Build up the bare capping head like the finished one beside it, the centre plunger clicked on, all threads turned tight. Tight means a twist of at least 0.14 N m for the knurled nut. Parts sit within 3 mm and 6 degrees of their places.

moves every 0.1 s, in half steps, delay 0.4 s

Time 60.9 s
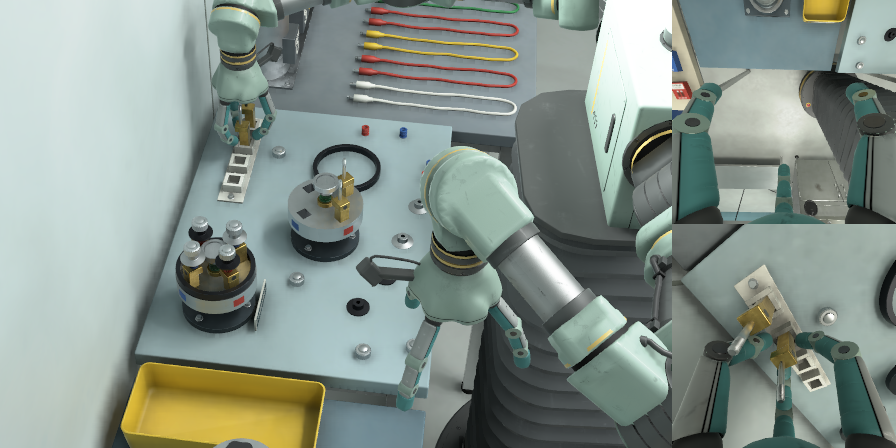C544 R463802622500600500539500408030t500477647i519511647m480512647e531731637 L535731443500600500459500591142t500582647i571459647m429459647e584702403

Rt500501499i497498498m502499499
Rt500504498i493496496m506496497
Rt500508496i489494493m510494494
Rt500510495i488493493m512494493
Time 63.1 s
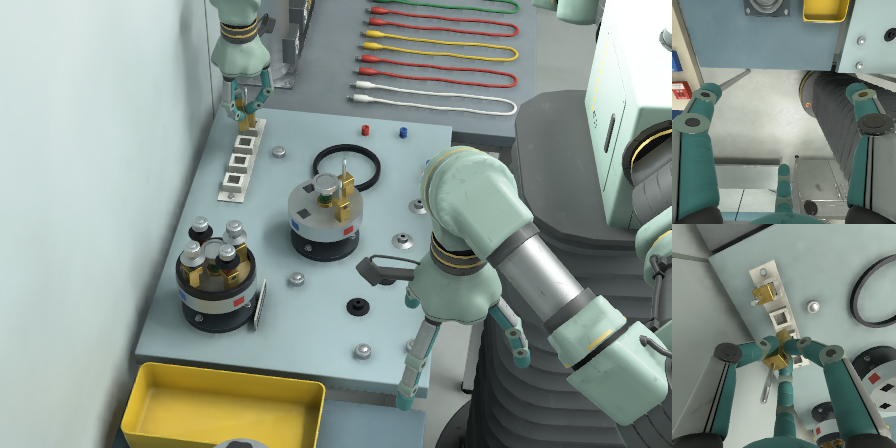C544 R464786618500600500559500420011t500484646i508504644m487510646e532720640 L535731443500600500459500591142t500582647i571459647m429459647e584702403

R534462436499374497500i500501500m507487494e495472484
R534464436500374500500e493478483
R536468436500374500500e495478484
R536470436498374499500i494496496m508489494e492474478
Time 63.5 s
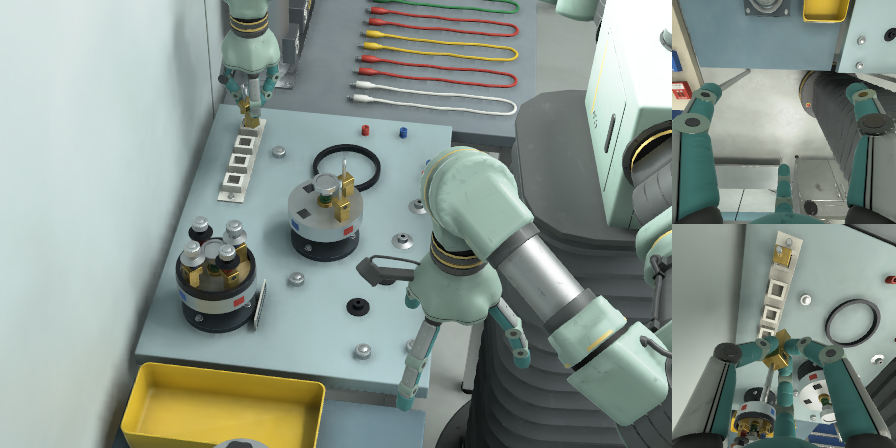C544 R470777608500600501596500472012t500484646i508504644m487510646e532712641 L535731443500600500459500591142t500582647i571459647m429459647e584702403

R536474436498374499500
R537478434498372499500i497498498m508488494
R535480434498372499500
R537484434498372499500
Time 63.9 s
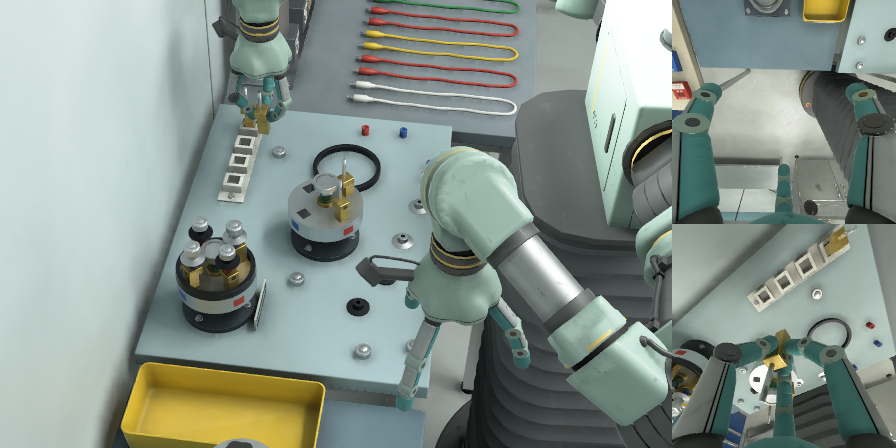C544 R475771597500600501591500541012t500484647i508505645m486509646e532708639 L535731443501600500459500591142t500582647i571459647m429459647e584702403

R537486434498372499500
R536490436498372499500
R536496436500372500500
R536502436500372500500
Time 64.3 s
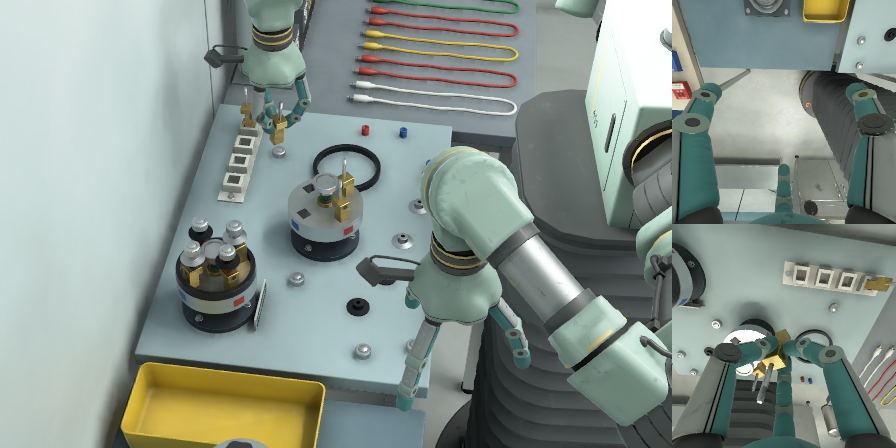C544 R480768586500600500542500591011t500484647i506504644m486509646e531703636 L535731443500600500459500591142t500582647i571459647m429459647e584702403

R534514436498374499500i499499499
R534524438498380499500
R530542449498396499500
R526554460500420500500
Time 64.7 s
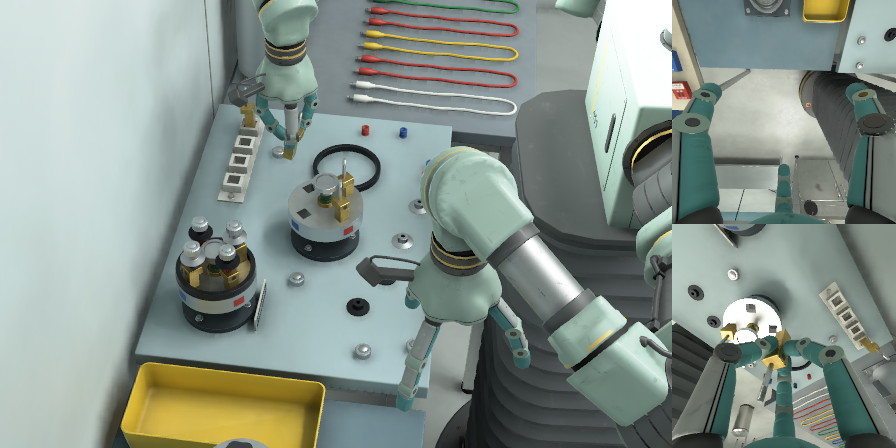C544 R486767576501600500472500596011t500484647i506504644m486509646e529699631 L535731443500600500459500591142t500582647i571459647m429459647e584702403

R517556476500450500500
R510546489499474502500
R505532497
R504520501
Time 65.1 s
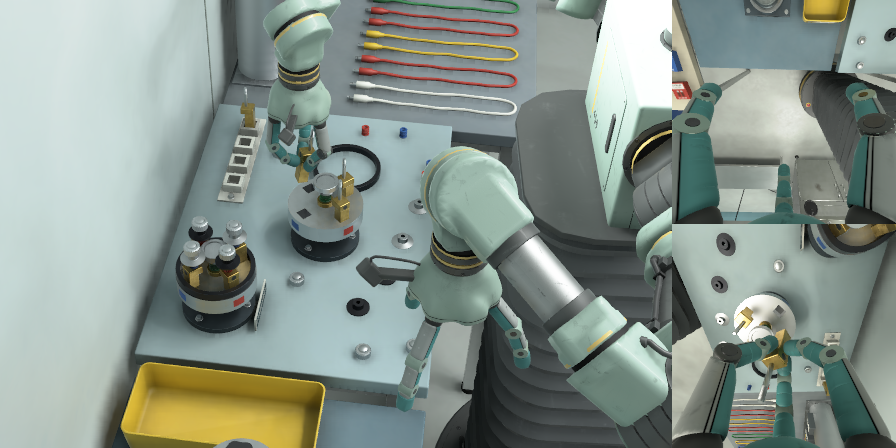C544 R490769566501600500423500563011t500484647i507504644m486509646e527699625 L535731443500600500459500591142t500582647i571459647m429459647e584702403

R501508503
R501502503
hold
hold
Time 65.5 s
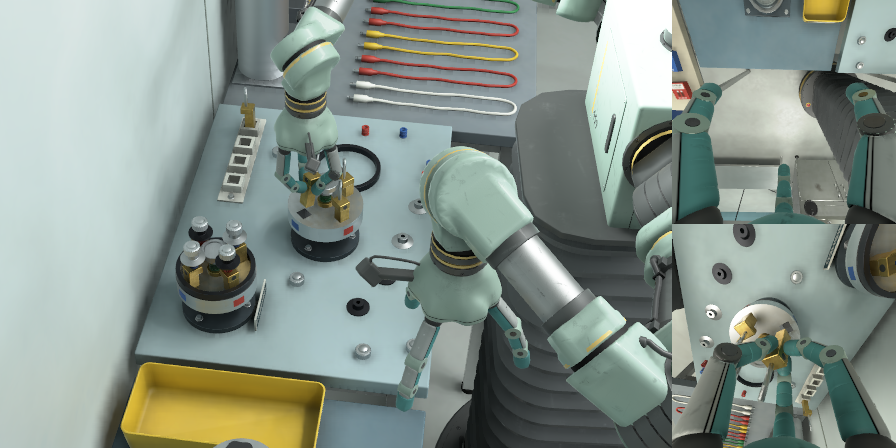C544 R493779562500600500407500538011t500484647i507504644m486509646e525704622 L535731443500600500459500591142t500582647i571459647m429459647e584701403

hold
R498498499504500493500
R493500496509498486500
R488500492513498479500
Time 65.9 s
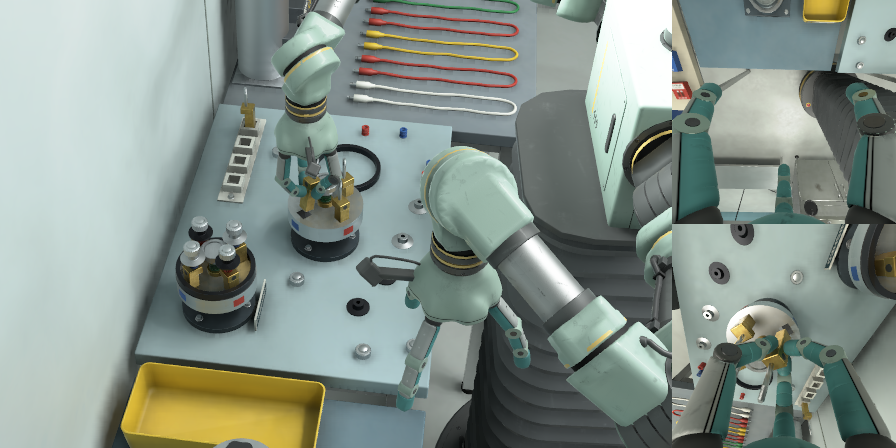C544 R492780562500600500407500538011t500484647i507504644m486509646e525705622 L535731443500600500459500591142t500582647i571459647m429459647e584701403

R486502491513498479500
R491504495510500484500
R496506499
R501508503
R503508503
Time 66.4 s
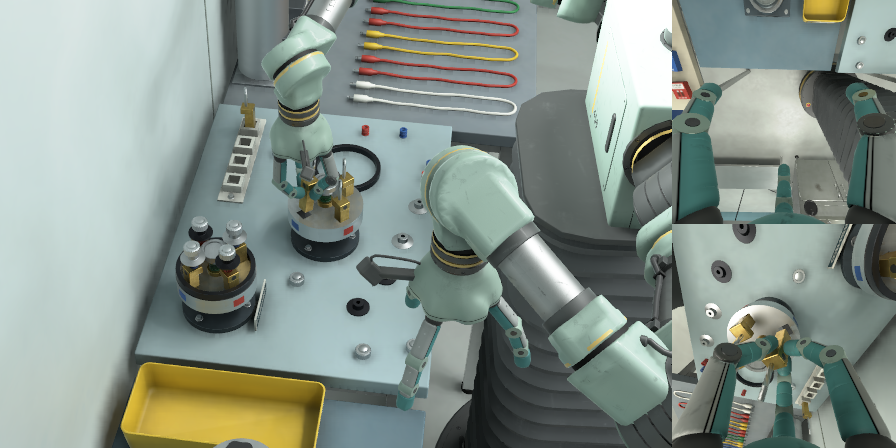C544 R491781561506600504407504537011t500484647i507504644m486509646e524705617 L535731444500600500459500591142t500582647i571459647m429459647e584701403

R503510503
R504510501
R502508501
Rt500510495i499500500
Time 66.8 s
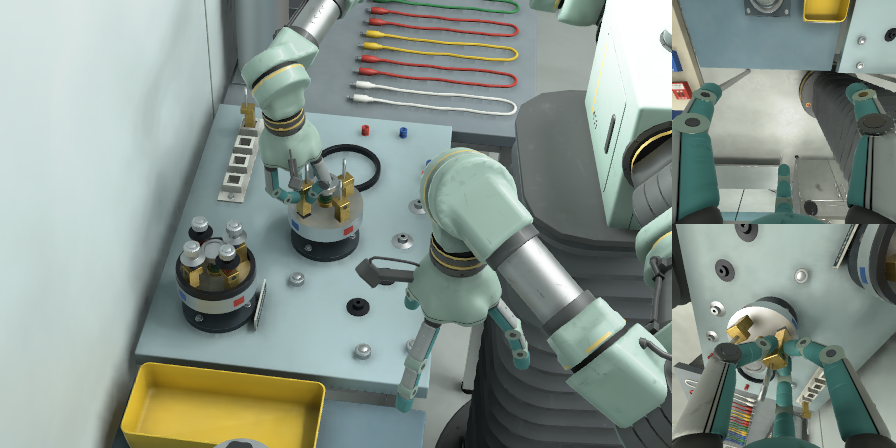C544 R490782560513599508408509537011t500484647i507504644m486509646e523705611 L535732443501600500459500591142t500582647i571459647m429459647e584701403

hold
R503496503
hold
hold
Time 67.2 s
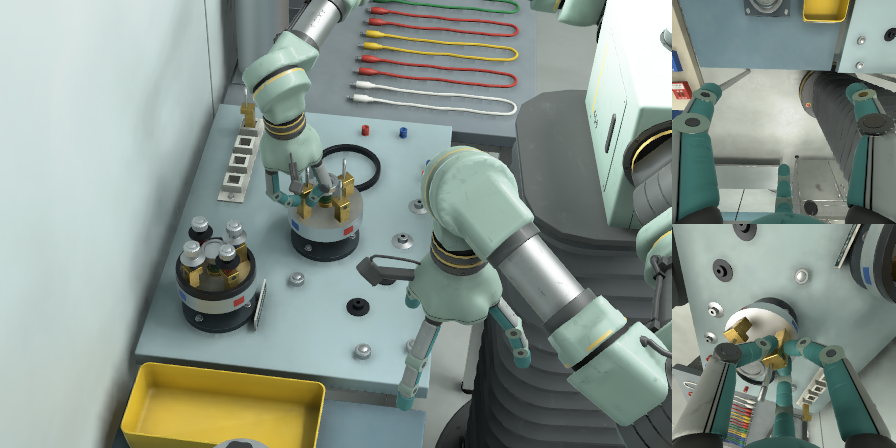C544 R490784560513599508408509537011t500484647i507504643m486509646e523707611 L535731443500600500459500591142t500582647i571459647m429459647e584701403

R503510503
R501524503
R503528503
R502520501
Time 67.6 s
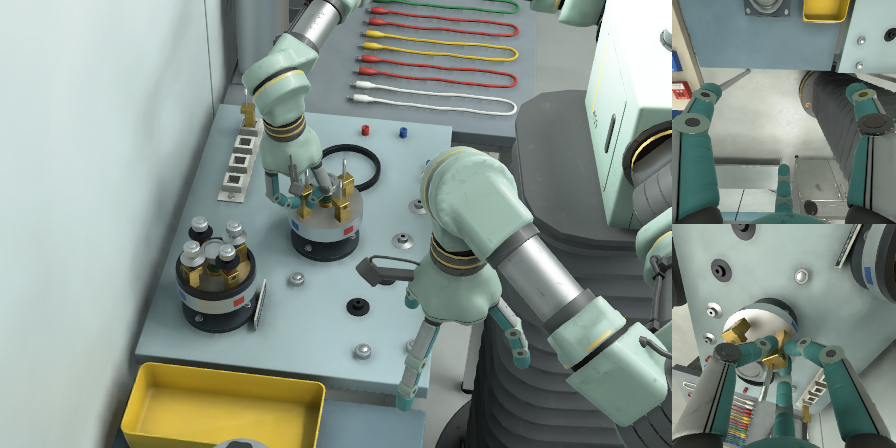C544 R490785561513599508408509537011t500484646i507505644m486509646e523707611 L535731443500600500459500591142t500582647i571459647m429459647e584701403

hold
hold
R503500503
hold
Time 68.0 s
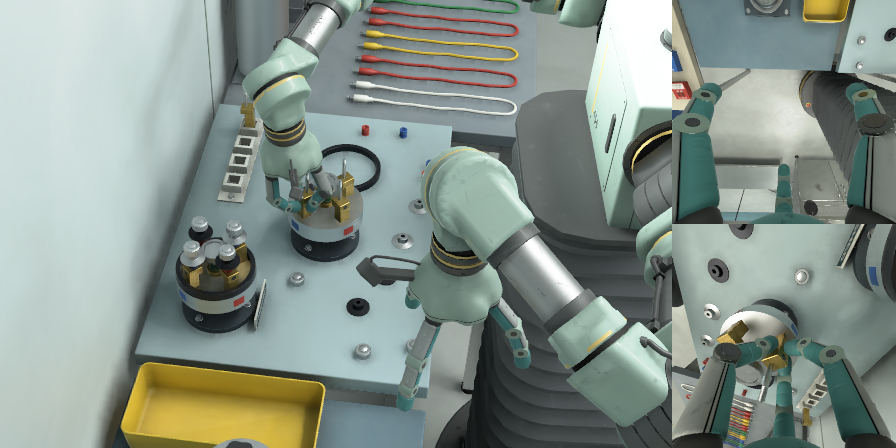C544 R490788561513599508408509537011t500484646i507505644m486509646e522709611 L535731443500600500459500591142t500582647i571459647m429459647e584701403

hold
Rt500505498m504494498
R503498503t500500501i500499500m501500500
R503496503t500498500i501501500m499501500
R503492503t500497500i503502500m497501500
R503472503t500497499i504503500m496501499
R501444503t500493499i510506501m493503500
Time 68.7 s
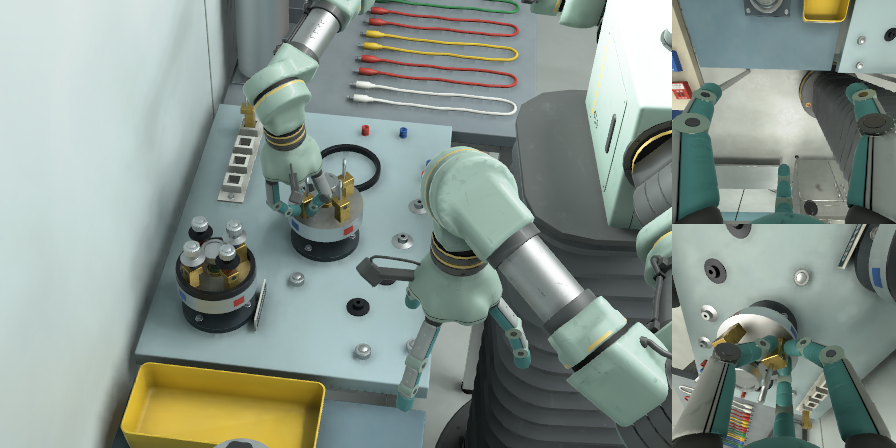C544 R490789560513599508408509537012t500483647i507505644m486509647e522710611 L535731443500600500459500591142t500582647i571459647m429459647e584701403

R501410504500504500500t500493499i511506502
R499390508502512501500t500495500i510505502
R495390526503538503500t500499500
R488404547506568508500
R482430566509596510500i502501501
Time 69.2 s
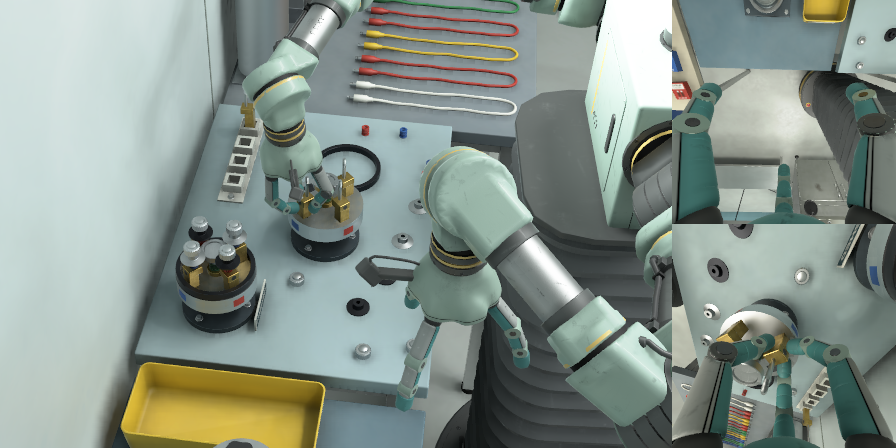C544 R490786561513599508408509537021t500478647i511507644m482511646e523708611 L535731443501600500459500591142t500582647i571459647m429459647e584701403

R476452576511610512500e514484547
R475470580511618512500e511500548
R475482580511620512500
R475490580509622511500
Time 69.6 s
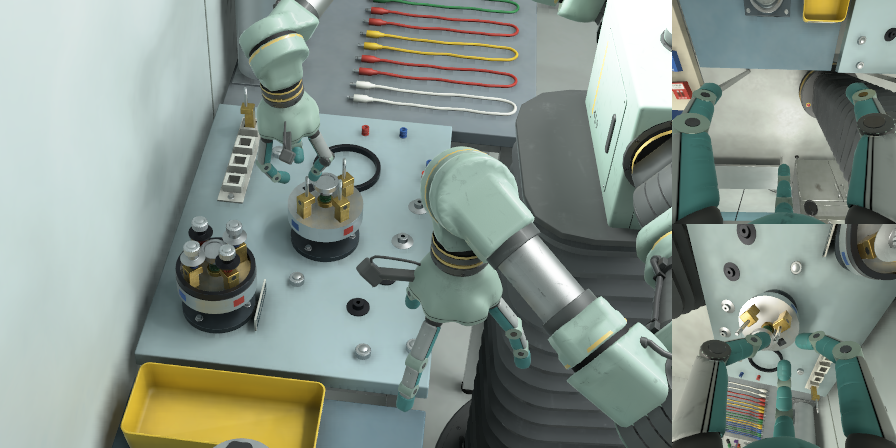C544 R489769563512599508415507552034t500474646i520512646m478513647e525697614 L535731443500600500459500591142t500582647i571459647m429459647e584701403

R476496583509622511500
R476500583509622511500
R476504583509622510500
R475508580508622509500
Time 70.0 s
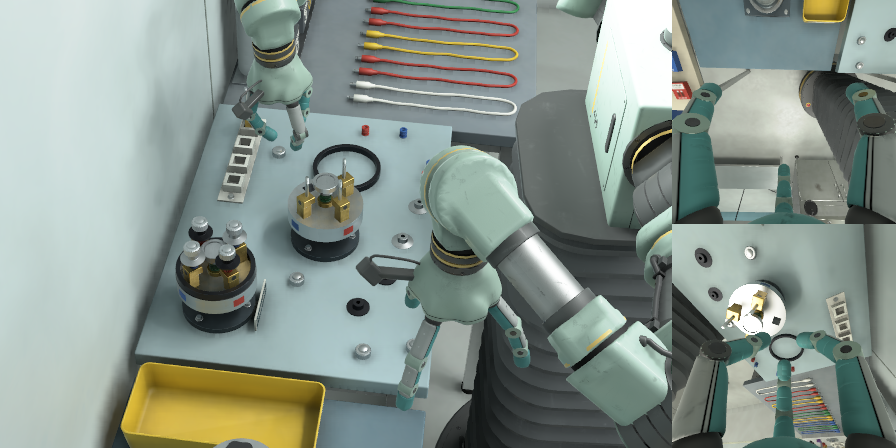C544 R485763574510599506454499589035t500474646i522513647m478513647e527695623 L535731444500600500459500591142t500582647i571459647m429459647e584701403

R475510580508622509500
R475514580505622510500
R475516580505620510500
R476518583504620508500
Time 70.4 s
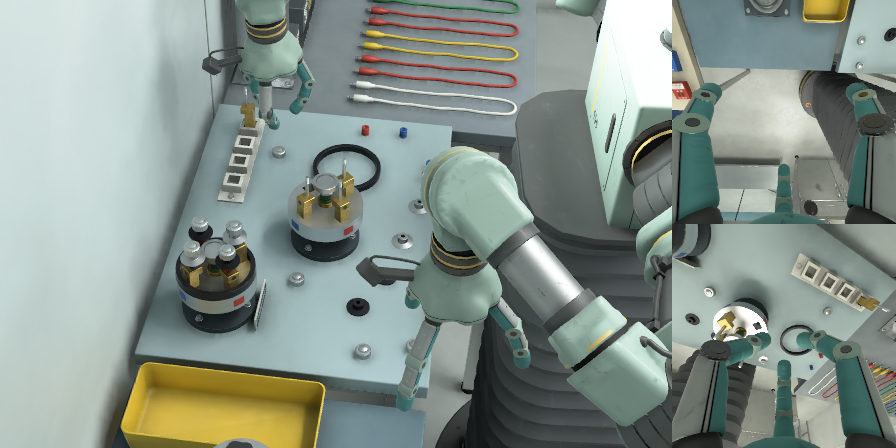C544 R480763589508600505529493595035t500474646i522513647m478513647e530697631 L535731443500600500459500591142t500582647i571459647m429459647e584702403

R476520583504620508500
R477524581504622508500
R475526580504622508500
R476532578502620507500
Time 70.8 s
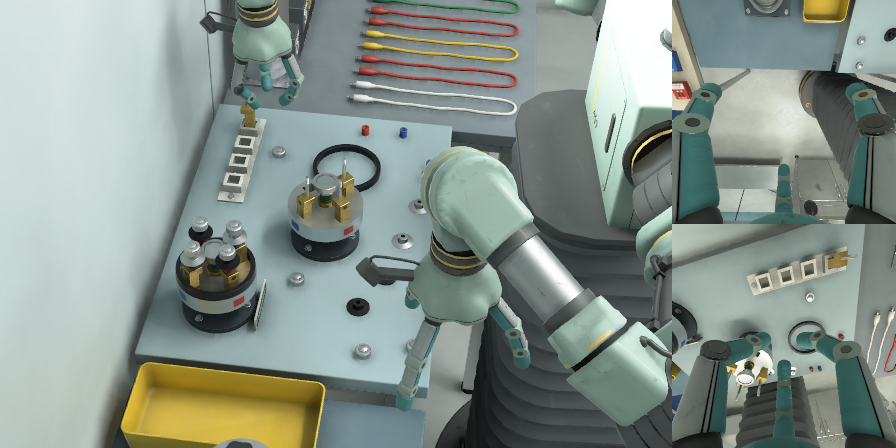C544 R476765601506600503583493556035t500474646i522513647m478513647e532700637 L535731443500600500459500591142t500582647i571459647m429459647e584702403

R476534578502620507500
R478540579500618506500
R478544577501616504500
R481552570499604504500
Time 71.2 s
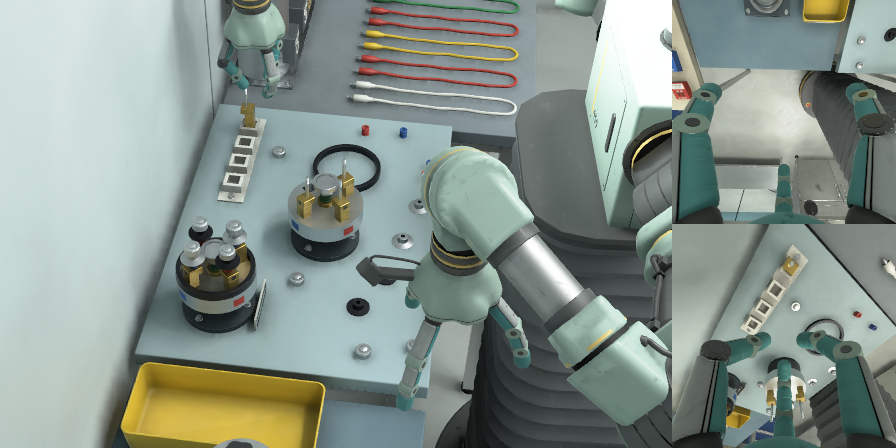C544 R471769614504600502600496491035t500474646i522513647m478513647e534705642 L535731443500600500459500591142t500582647i571459647m429459647e584702403

R485558558499588504500
R489570539499558502500
R497576522501532503500
R501570509
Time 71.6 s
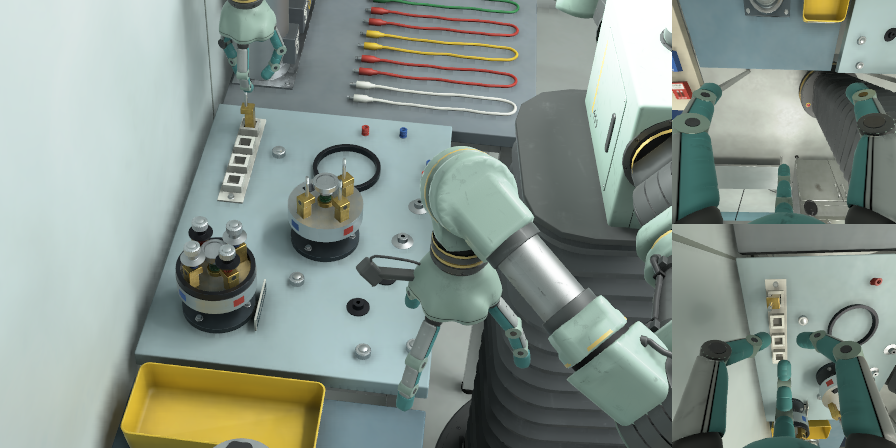C544 R467776626502600501573499432035t500474646i522513647m478513647e534711645 L535731443500600500459500591142t500582647i571459647m429459647e584702403

R504556501
R504536501
R503522499
hold
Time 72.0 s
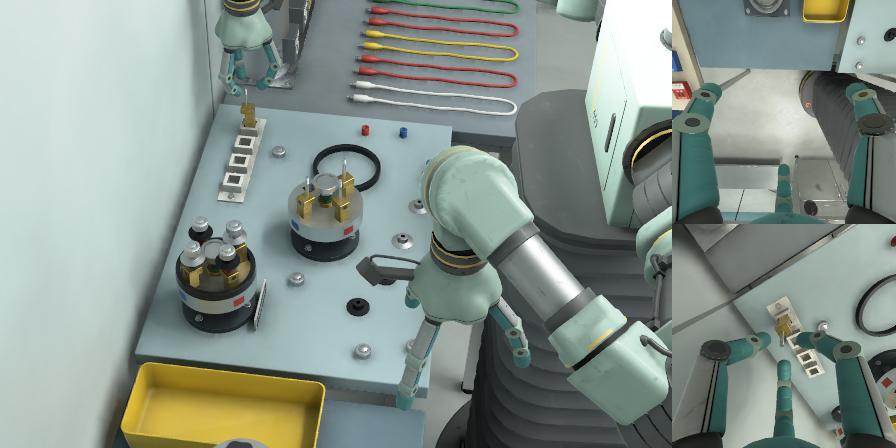C544 R464786634501600500541500409035t500474646i522513647m478513647e534719644 L535731444500600500459500591142t500582647i571459647m429459647e584702403

R503504499
hold
R504498501
hold
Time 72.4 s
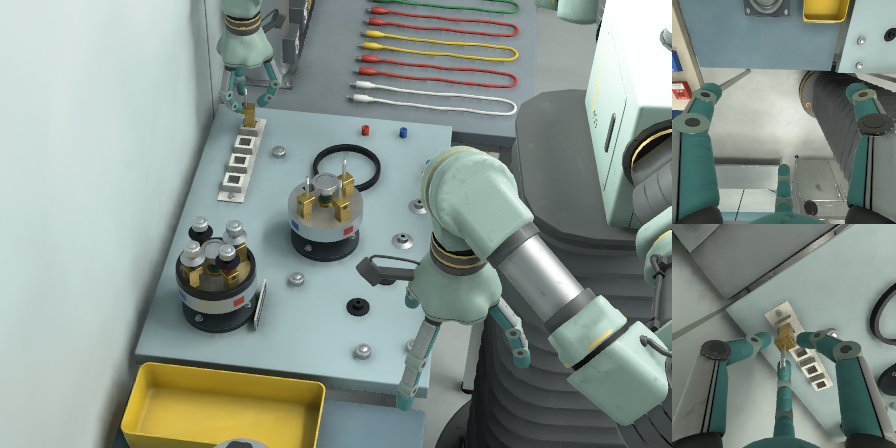C544 R464794635500600501539500408035t500474646i522513647m478513647e534723644 L535731443500600500459500591142t500582647i571459647m429459647e584702403

hold
R504504501
R504512499
R504526499
R504532499
R504532499
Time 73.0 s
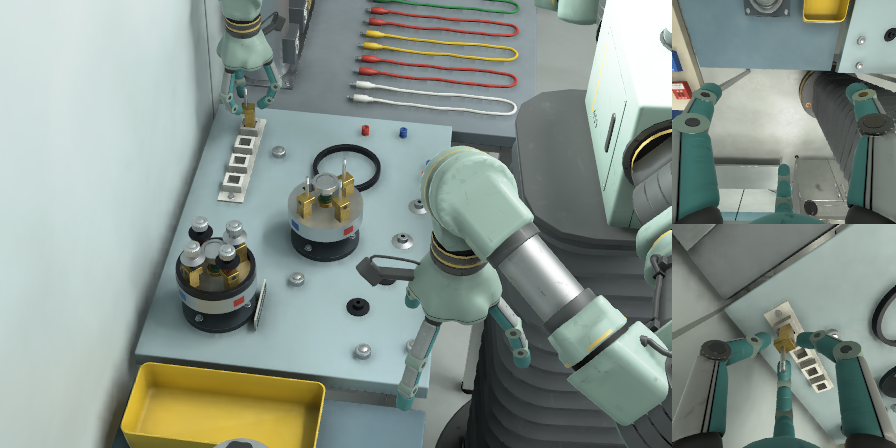C544 R464795634500600501539501408035t500474646i522513647m478513647e534724643 L535731443500600500459500591142t500582647i571459647m429459647e584702403

R504524501
R504514501
hold
hold
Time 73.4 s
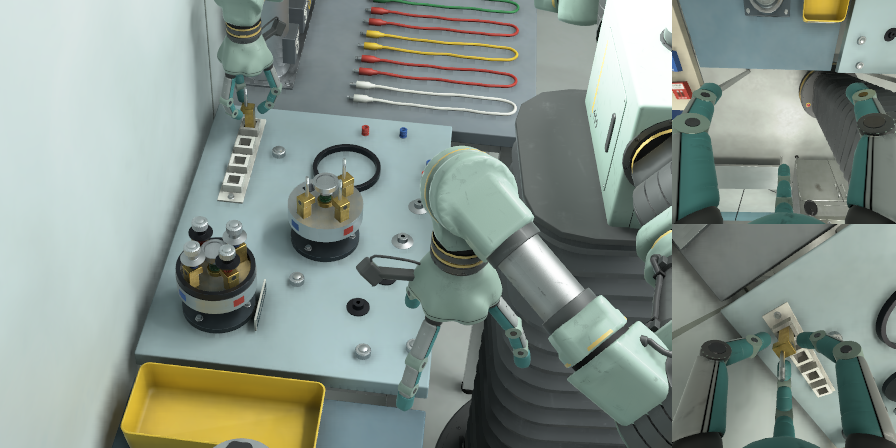C544 R464799634500600501539500408035t500474646i522513647m478513647e533726643 L535731443500600500459500591142t500582647i571459647m429459647e584702403

hold
hold
Rt500504500i496497500m504497500
R503496499
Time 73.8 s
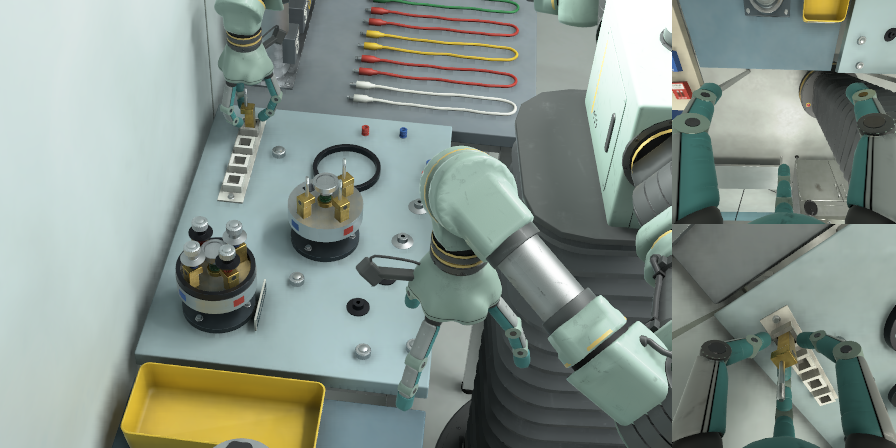C544 R464802634500600501539500408035t500474646i522513647m478513647e533728642 L535731443500600500459500591142t500582647i571459647m429459647e584702403

Rt500504500i496497500m504497500
Rt500504501i495497500m505497500
Rt500504501i495498500m505497500
Rt500505500i495498500m505497500
Rt500506500i495497500m505497500
Rt500502499i499499499m502499499
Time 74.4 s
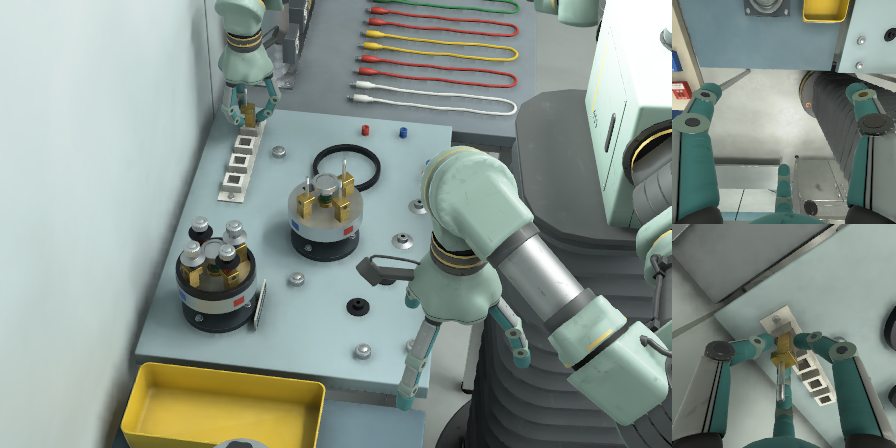C544 R464802634500600501540500408027t500478646i518510647m481511647e533728642 L535731443500600500459500591142t500582647i571459647m429459647e584702403

Rt500504498i494497497m506497497
Rt500507496i490494494m510495494
Rt500509495i487493493m512493493
Rt500509496
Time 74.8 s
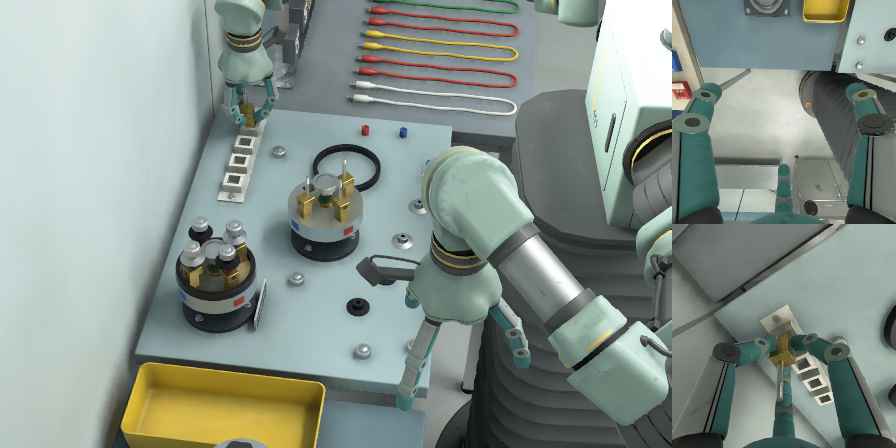C544 R464802634500600501539501408018t500483648i515508648m485508648e533728642 L535731443500600500459500591142t500582647i571459647m429459647e584702403

R504490501i488494494
R504480501m511494494
R504460501
R504434499498498499500
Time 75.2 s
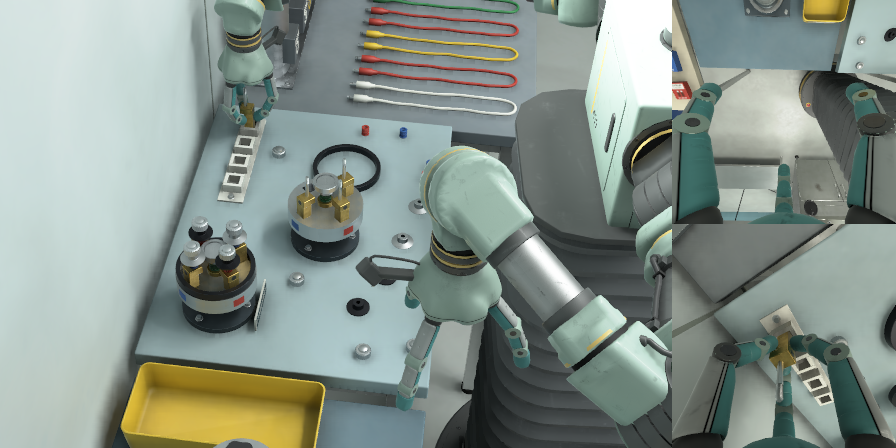C544 R464802634500600501539500408016t500483646i514508647m486508646e533728642 L535731443500600500459500591142t500582647i571459647m429459647e584702403

R511414487498484499500
R520404467500462500500
R532410441500434500500
R543424424500412500500
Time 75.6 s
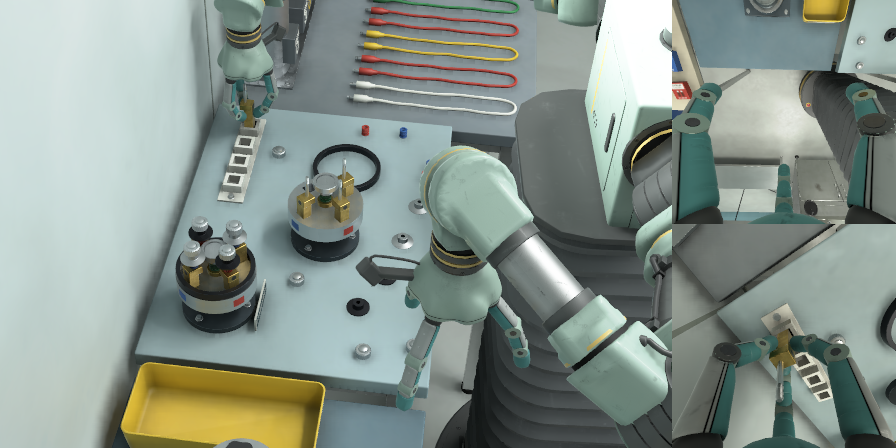C544 R464799634500600501539500408016t500483646i514508647m486508646e533727642 L535731444500600500459500591142t500582647i571459647m429459647e584702403

R548440413500398500500e507464511
R552454408500392500500
R551462405500390500500
R552470403498388499500
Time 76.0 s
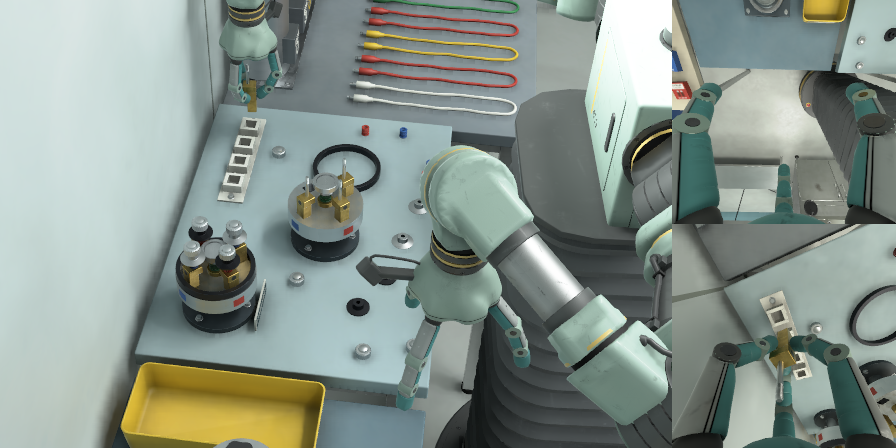C544 R466787630500600500554500416016t500483646i514508647m486508646e535718646 L535731444500600500459500591142t500582647i571459647m429459647e584702403

R552476403499386497500
R553478404499386497500
R553482404500386500500i489493494
R553486404500386500500
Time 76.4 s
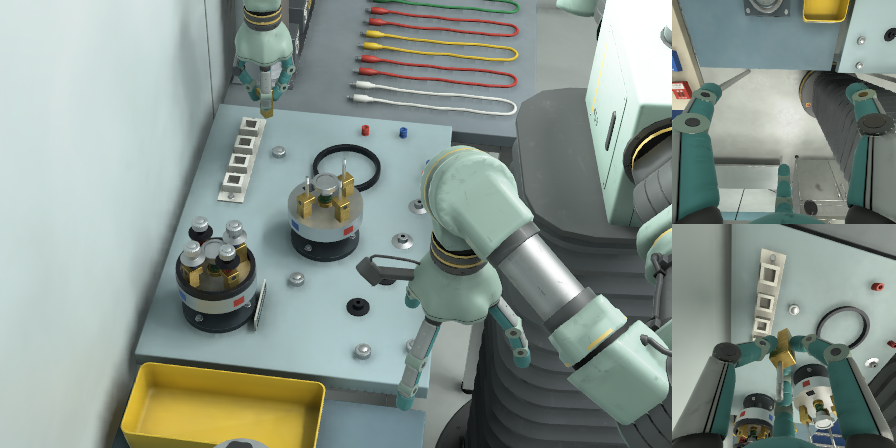C544 R474778615499600501591501459016t500483646i513508647m486508646e536712648 L535731443501600500459500591142t500582647i571459647m429459647e584701403

R552490403500386500500
R552496403498388499500
R550502409498396499500
R545508422498408499500
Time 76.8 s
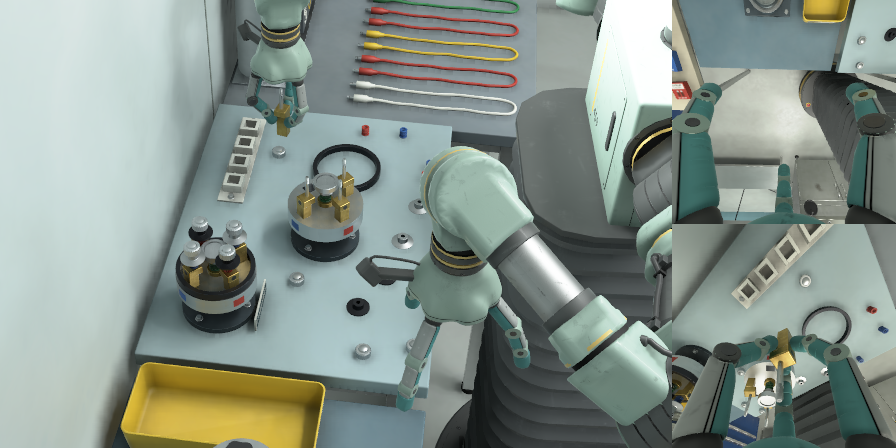C544 R482775599500600500598500522016t500483646i514508647m486508646e535708645 L535731443501600500459500591142t500582647i571459647m429459647e584701403

R534516442500430500500
R522524465500454500500
R512528483
R506522496
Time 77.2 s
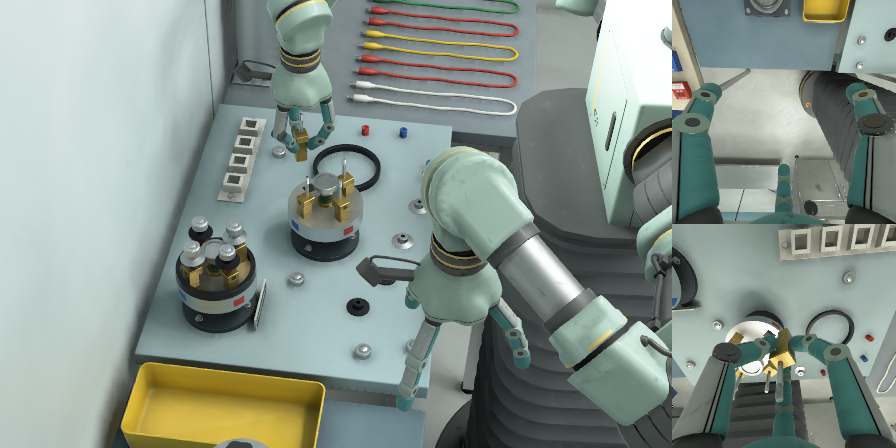C544 R491775582500600500561500579016t500483646i514508647m486508646e532705639 L535731443500600500459500591142t500582647i571459647m429459647e584701403

R504514499498498499500
hold
hold
hold
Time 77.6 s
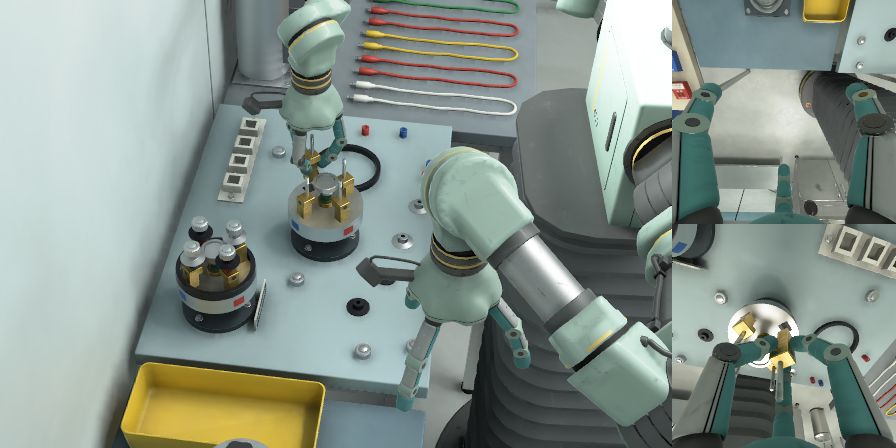C544 R494779575500600501538499592016t500483646i514508647m486508646e530706635 L535731443500600500459500591142t500582647i571459647m429459647e584701403

R501496503
hold
R501498503
R499502504501494498500
R496508505501490496500
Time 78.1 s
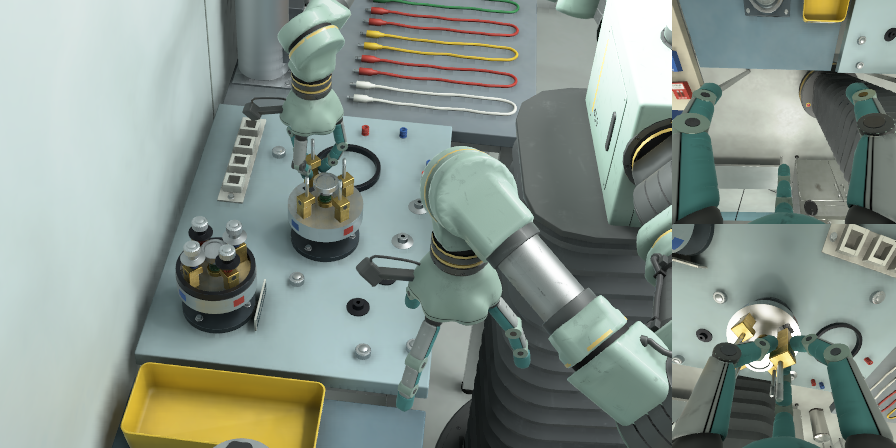C544 R494781575500600500538500593016t500483646i514508647m486508646e529708635 L535731443500600500459500591142t500582647i571459647m429459647e584701403

R496512505
R499512504
R501512503
R503512503
hold
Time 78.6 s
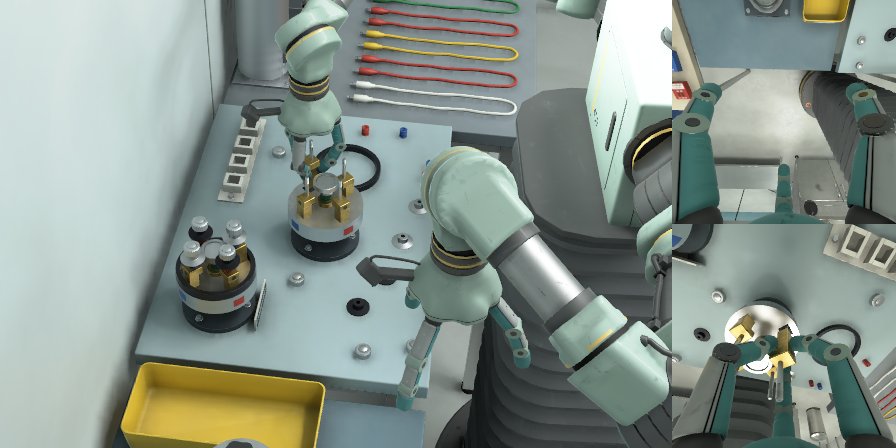C544 R494782576502600500535499594016t500483646i514508647m486508646e529708635 L535731443500600500459500591142t500582647i571459647m429459647e584701403

hold
hold
hold
hold
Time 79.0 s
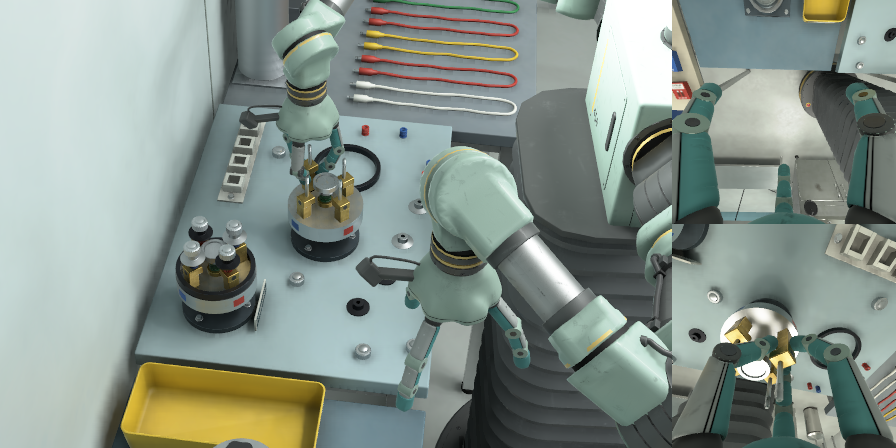C544 R493784576502600501534499594016t500483646i514508646m486508646e529709634 L535731443500600500459500591142t500582647i571459647m429459647e584701403

hold
R504512501
R502524501
R501528503
R501518503
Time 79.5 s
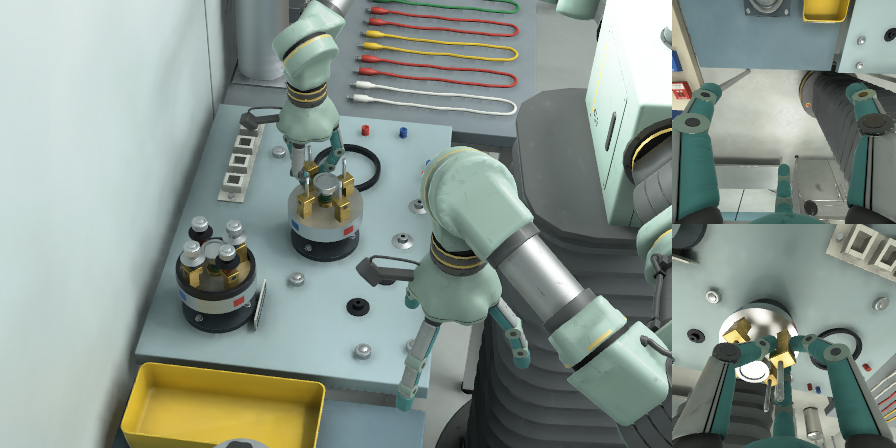C544 R493785576502600501534499594016t500483646i514508646m486508646e529710634 L535731443500600500459500591142t500582647i571459647m429459647e584701403

R501508503
hold
hold
hold
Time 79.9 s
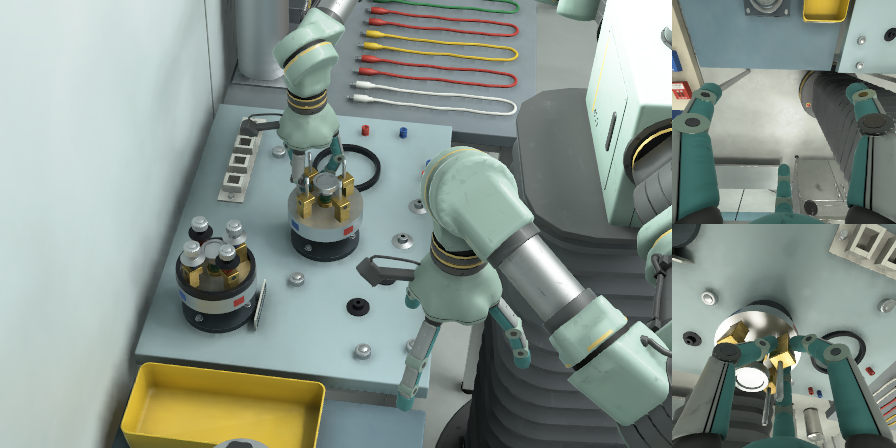C544 R493788576502600501534499594016t500483646i513508646m486508646e529712634 L535731443500600500459500591142t500582647i571459647m429459647e584701403

R501496503500500500500t500506498i492494496m509496496
Rt500502499i497498499m503499499
R501494503t500499500i501500500m499500500
R501490503t500498500i502501500m498501500
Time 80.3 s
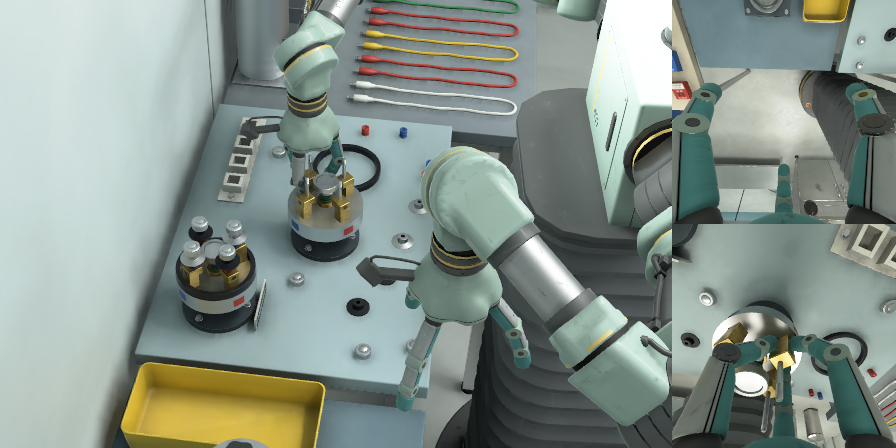C544 R493789576502600501534499594016t500483646i513508646m486508646e529713634 L535731443500600500459500591142t500582647i571459647m429459647e584701403

R502474501t500497500i503502500m498502500
R504456501t500496500i504502500m497502500
R504442501t500494500i507504500m493504500
R504436501t500495500m494503499
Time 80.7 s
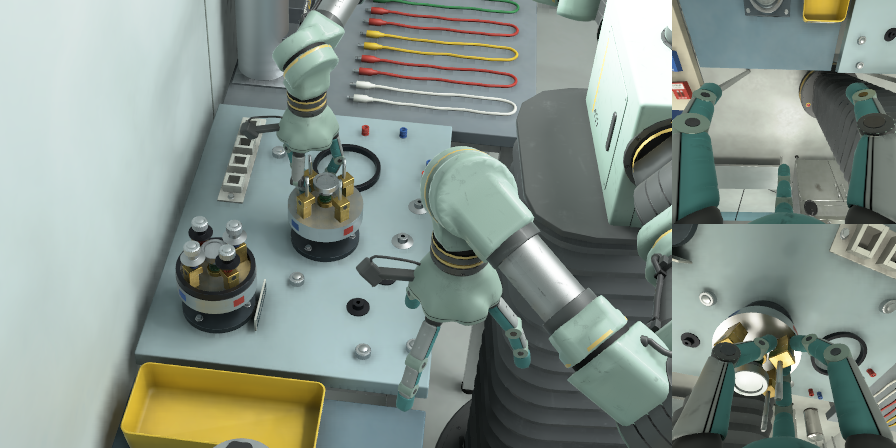C544 R493789576502600501534499594019t500482647i514508647m484508647e529713634 L535731443500600500459500591142t500582647i571459647m429459647e584701403

R504452501m496502500
Rm499501500
hold
hold
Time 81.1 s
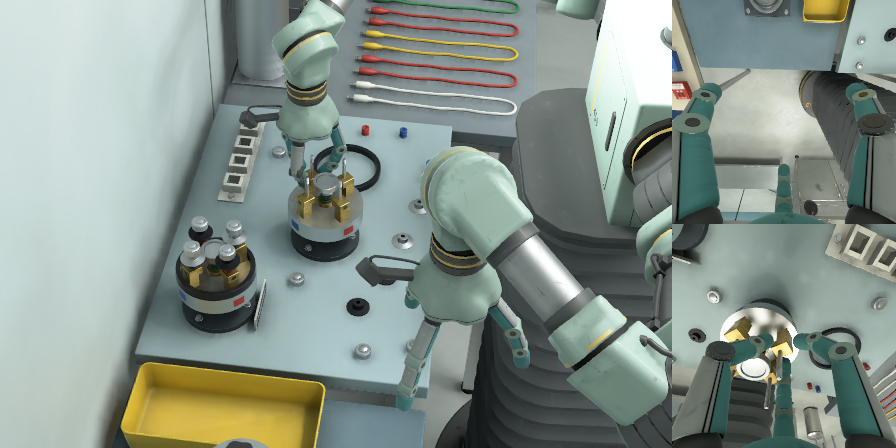C544 R493782576502600501534499594030t500476647i519511647m480511647e529709634 L535731443500600500459500591142t500582647i571459647m429459647e584701403

R501498503
hold
hold
R504472506t500497500i503502500m497502500
R508448515t500488500i511506500m490506500
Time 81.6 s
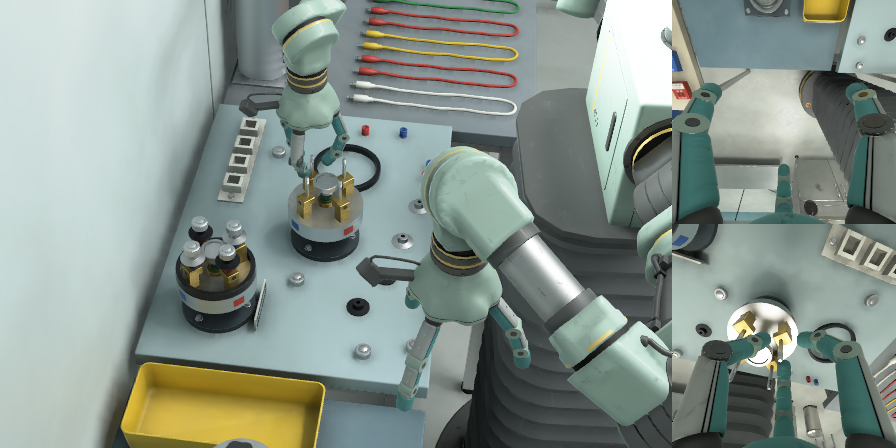C544 R493778576502600501534499594035t500474647i522513647m478513647e529706634 L535731443500600500459500591142t500582647i571459647m429459647e584701403

R522424548t500480500i517510500m483510500
R540424583499500502500t500475500i522513500m478513500
R555450618t500474500i524514500m476514500
R564486636499500504500t500473499i525514499m475514499
R565538634t500478499i520512499m480511499
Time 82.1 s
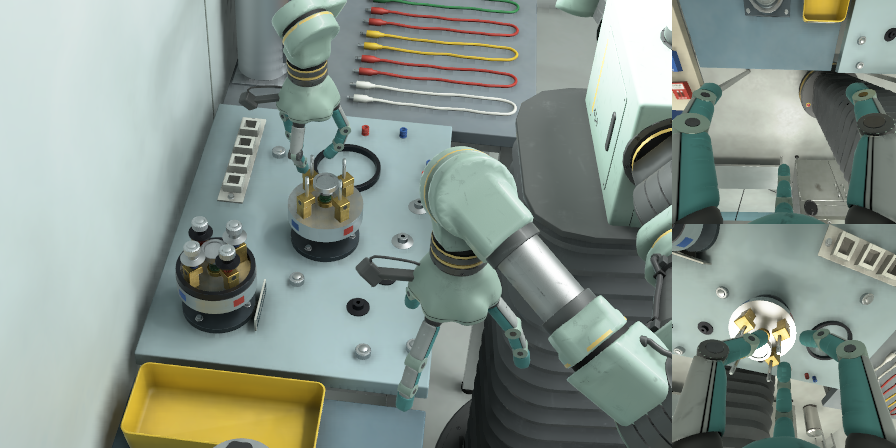C544 R494774577502600501534499594048t500467647i528516647m472516647e530704635 L535731443501600500459500591142t500582647i571459647m429459647e584701403

R559578619t500487499
R543616586
R528636556i502501500
R514638528m499501500
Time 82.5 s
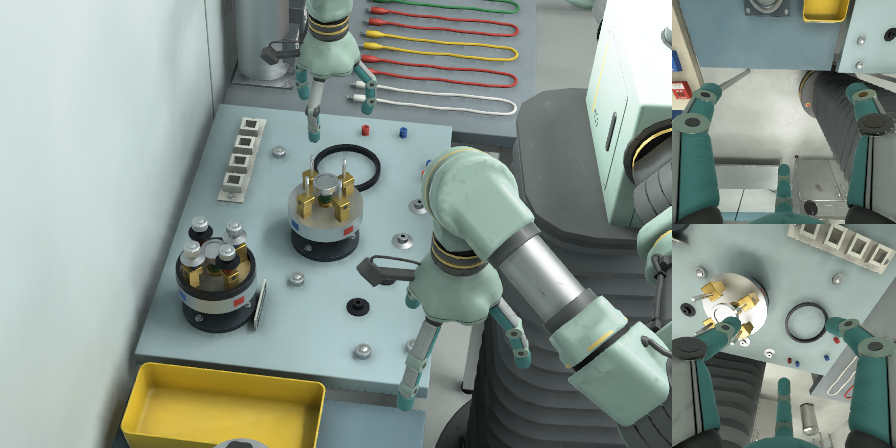C544 R502767595501600500534500594113t500434647i556532647m444532647e539698650 L535731443500600500459500591142t500582647i571459647m429459647e584701403

R509626511
R505598504
R504570501
R502542501
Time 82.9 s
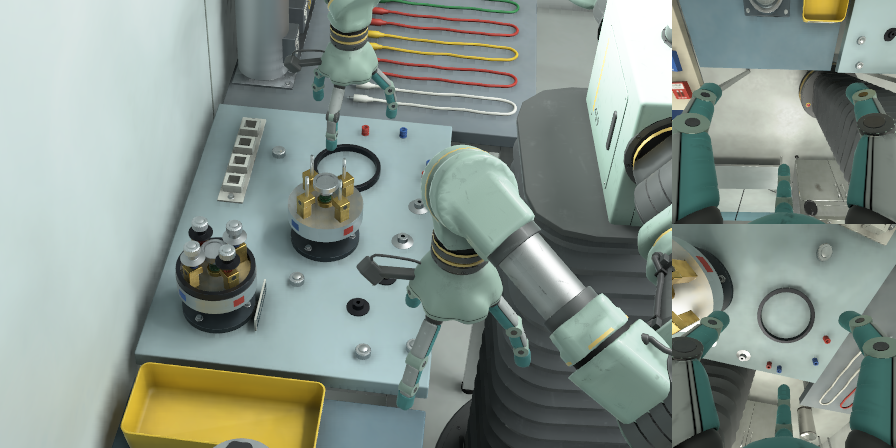C544 R508785608501600500533500594132t500426646i564537647m436537647e549707663 L535731444500600500459500591142t500582647i571459647m429459647e584701403

R502526501499500502500
hold
hold
hold
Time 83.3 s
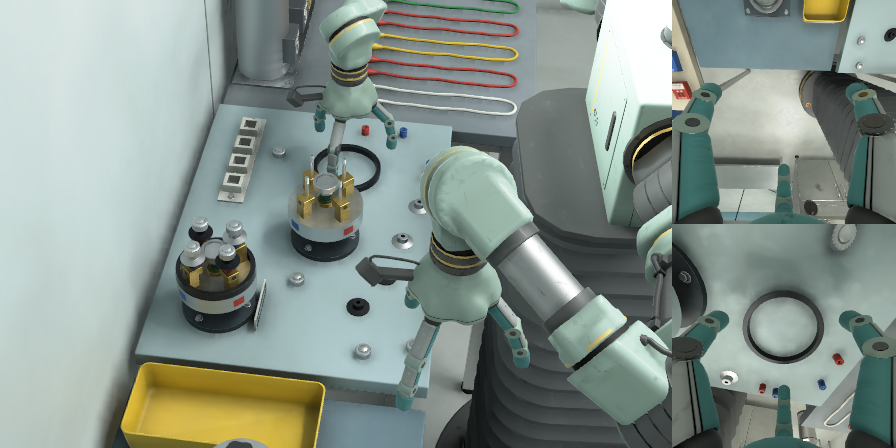C544 R509800609501600500533499594133t500426646i565537647m435537647e548718663 L535731443501600500459500591142t500582647i571459647m429459647e584701403

hold
R502516501t500506500i496497500m505497500
R500534500
R500540500i496498500
R500530500t500502500i496498500m504497500
